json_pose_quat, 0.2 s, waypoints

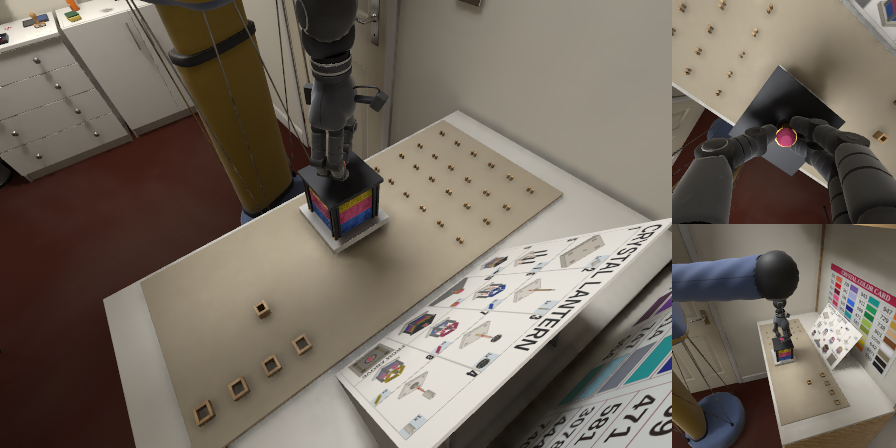R 650 -316 1055, -1 0 -100, 27 -96 0, 15, tips 0 -20 176, 15 17 177, -15 19 178. Base. Camera 952 -676 1472, -41 45 -79, 80 60 -7
{"arm": {"position": [0.650, -0.316, 1.055], "rotation": [0.001, -0.991, -0.134, 0.004], "gripper": 0.015, "thumb": [0.000, -0.020, 0.176], "index": [0.015, 0.017, 0.177], "middle": [-0.015, 0.019, 0.178]}, "base": [0.000, 0.000, 0.000]}

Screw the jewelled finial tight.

{"arm": {"position": [0.652, -0.316, 1.056], "rotation": [-0.001, -0.997, 0.079, 0.001], "gripper": 0.000, "thumb": [0.000, -0.008, 0.172], "index": [0.015, 0.009, 0.174], "middle": [-0.015, 0.008, 0.174]}}
